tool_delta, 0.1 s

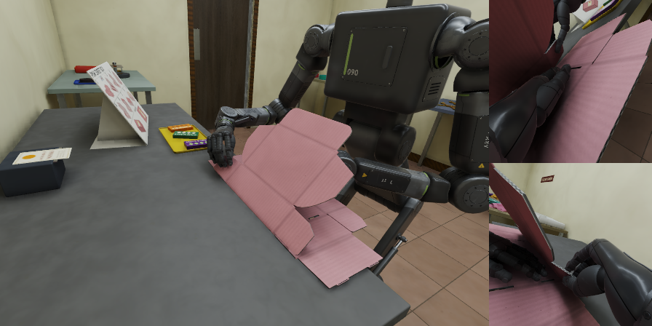R -29 319 668, 18 74 -65, -25 -61 -76, 0, tips 15 40 124, 20 54 125, 2 50 124, -12 47 121, -27 50 109. L 101 411 618, -37 93 5, 92 38 -14, 30, tips 55 -104 74, 27 -143 97, 5 -153 102, -18 -145 98, -40 -123 85. Base. Camera 1143, 2 43 90, 100 -5 0

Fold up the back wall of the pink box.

R502493507502500501500t503535480i499479489m503488494r500498499l499501500 L499506510492500499485t500500500i500502502m498514513r499502501l500500500 B500500500
